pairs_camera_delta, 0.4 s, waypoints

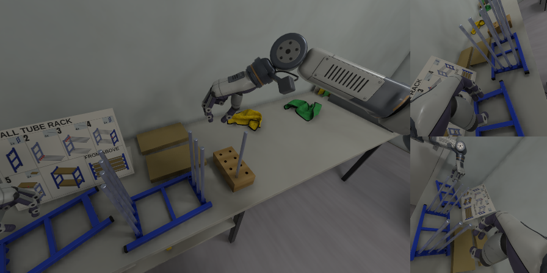R 36 -54 476, -21 69 69, -98 -19 -11, 22, tips 15 28 124, 24 65 125, 6 65 125, -10 40 66, -21 39 60. L -455 204 412, 0 75 66, -56 55 -62, 30, tips 16 -24 124, 24 -70 126, 6 -70 125, -10 -40 66, -21 -39 60. Base. Camera 632, 0 -75 -66

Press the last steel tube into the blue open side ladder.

R: position x=+94 y=+4 z=+10 rotation rx=-0.3 ry=+9.6 rz=+8.9 grip=+1 thumb thumb_x=+0 thumb_y=+0 thumb_z=+0 index index_x=+0 index_y=+1 index_z=+0 middle middle_x=+0 middle_y=+0 middle_z=+0 ring ring_x=+0 ring_y=+0 ring_z=+0 little little_x=+0 little_y=+0 little_z=+0 | L: position x=+0 y=+0 z=+1 thumb thumb_x=+0 thumb_y=+0 thumb_z=+0 middle middle_x=+0 middle_y=-1 middle_z=+0 little little_x=+0 little_y=+0 little_z=+0 | base forward=+0 left=+0 turn_left=+0.0
